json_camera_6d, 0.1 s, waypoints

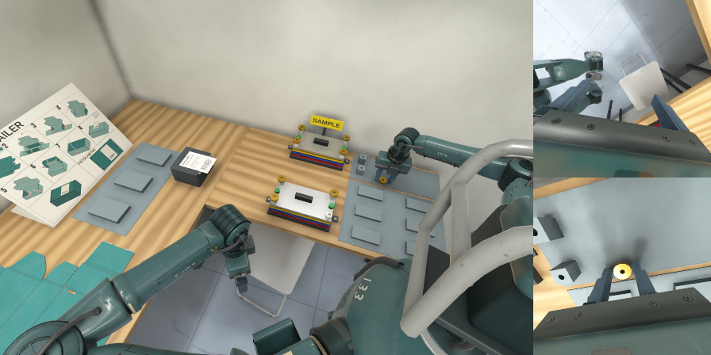R 449 7 1019, -2 63 78, 95 25 -17, 38. L -75 221 665, -2 63 78, -30 -75 60, 110. Base. Camera 1654, 2 -63 -77
{"right": {"position": [0.449, 0.007, 1.019], "rotation": [0.301, -0.736, 0.606, 0.953, 0.249, -0.172], "gripper": 0.038}, "left": {"position": [-0.075, 0.221, 0.665], "rotation": [-0.955, 0.218, -0.204, -0.297, -0.746, 0.596], "gripper": 0.110}, "base": [0.000, 0.000, 0.000]}

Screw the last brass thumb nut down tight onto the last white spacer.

{"right": {"position": [0.450, 0.007, 1.020], "rotation": [0.313, -0.737, 0.599, 0.950, 0.253, -0.185], "gripper": 0.038}, "left": {"position": [-0.075, 0.221, 0.666], "rotation": [-0.954, 0.217, -0.206, -0.298, -0.750, 0.590], "gripper": 0.110}, "base": [0.000, -0.001, 0.000]}
